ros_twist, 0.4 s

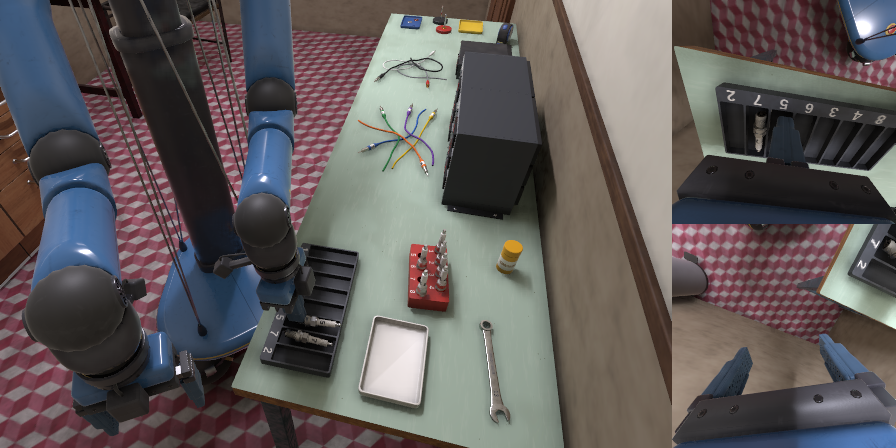R 663 -241 118, 0 0 -100, 21 98 0, 94. L 579 -6 30, 9 10 -99, -71 70 0, 0. Camera 962 -150 662, -60 35 -72, 51 86 -1

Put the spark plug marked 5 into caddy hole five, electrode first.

right_twist: {linear: {x: 0.000, y: 0.000, z: 0.000}, angular: {x: 0.00, y: 0.00, z: 0.00}}
right_gripper: {position: 0.094}
left_twist: {linear: {x: 0.021, y: 0.019, z: 0.027}, angular: {x: -0.02, y: 0.02, z: 0.00}}
left_gripper: {position: 0.000}
